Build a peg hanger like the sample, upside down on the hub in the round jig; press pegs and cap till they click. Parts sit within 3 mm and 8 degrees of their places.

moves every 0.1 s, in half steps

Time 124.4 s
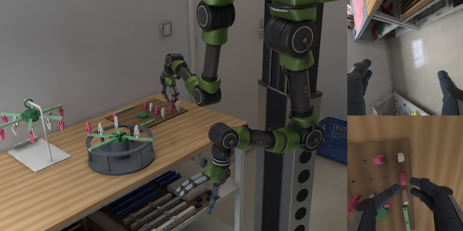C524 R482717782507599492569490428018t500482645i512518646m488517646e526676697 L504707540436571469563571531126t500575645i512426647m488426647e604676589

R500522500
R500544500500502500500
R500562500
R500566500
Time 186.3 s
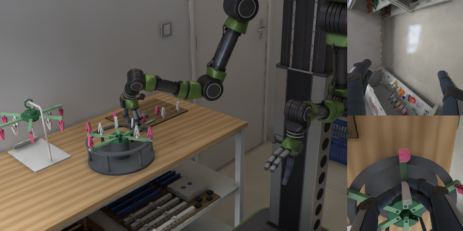C524 R442706687509600496573491432005t500489644i512511646m488510646e529671704 L578708575450571450550571549126t500575645i512426647m488426647e658676652

R504502502
R504496502t500516493i500484493m500485494
R502494500
R502492500
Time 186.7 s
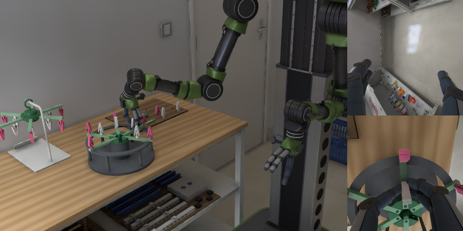C524 R442706687509600496573491432005t500488644i512511646m488510646e529671704 L578708575450571450551571549126t500575645i512426647m488426647e658676652

hold
hold
Ri500485493
hold
hold
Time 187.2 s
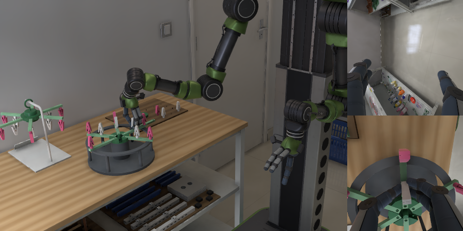C524 R442705687509600496573491432005t500488644i512511646m488510646e529671704 L578708575450571450551571549126t500575645i512426647m488426647e658676652

hold
R502502502t500512495i500489495m500489495
Rt500504499i500496499m500496499
R502504502t500499500i500501500m500501500
R502498500t500498500i500502500m500502500
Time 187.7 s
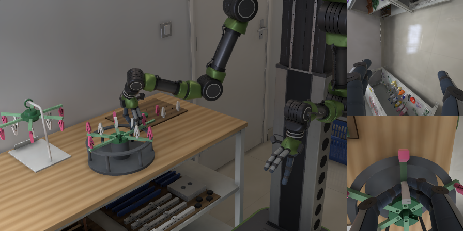C524 R442705687509600496573491432007t500487645i512512646m488511647e529671704 L578708575450571450551571549126t500575645i512426647m488426647e658676652

R502480500t500497500i500503500m500503500
R502458500t500497500i500504500m500504500
R502428500i500503500
R504410504t500498500i500503500m500505500
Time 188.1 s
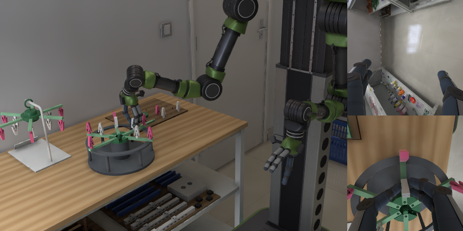C524 R442702687509600496573491432014t500484645i512515646m488514646e528670703 L578708575450571450551571549126t500575645i512426647m488426647e658676652

R505410527500500502500t500498500
R509422555502500502500t500498500
R513446596502502504500i500501500
R514468624504502504500t500499501
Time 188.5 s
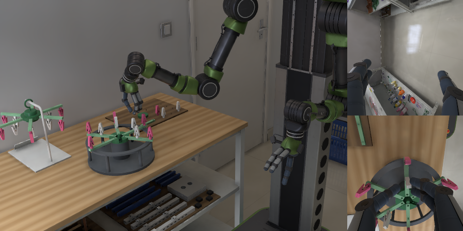C524 R442688694508600497573492432019t500481645i512518646m488518646e525669705 L578708575450571450551571549126t500575645i512426647m488426647e658676652

R516500642504502504500t500499501
R516526644504500504500
R516554642503500506500
R517570636503500506500
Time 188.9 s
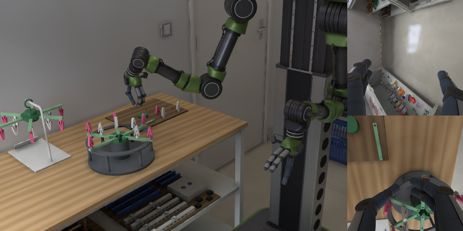C524 R444689713506600498573494432021t500480646i512518646m488518646e531672712 L578707575450571450551571549126t500575645i512426647m488426647e658676652

R517580632503502506500
R518584630503502506500
R516588624503502506500
R515588618
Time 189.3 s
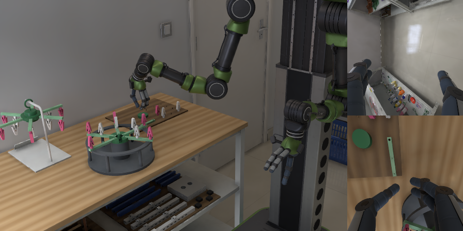C524 R446703737502600499572498431021t500480646i512518646m488518646e539675718 L578707575450571450551571549126t500575645i512426647m488426647e658676652

R513582596
R511572571502500504500
R508550541
hold
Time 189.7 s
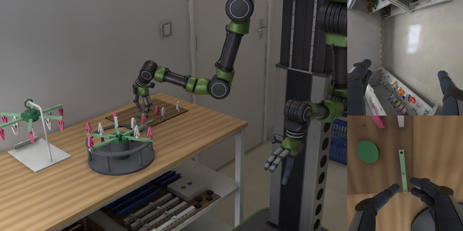C524 R448715750501600499572499431021t500480646i512518646m488518646e543676720 L578707575450571450551571549126t500575645i512426647m488426647e658676652

hold
hold
hold
R502522502502502500500
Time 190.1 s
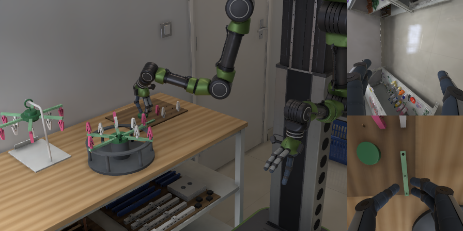C524 R448717751500600500572500431021t500480646i512518646m488518646e543676720 L578708575450571450551571549126t500575645i512426647m488426647e658676652

R502548502
R504570502
R504578500
R504568500500500502500
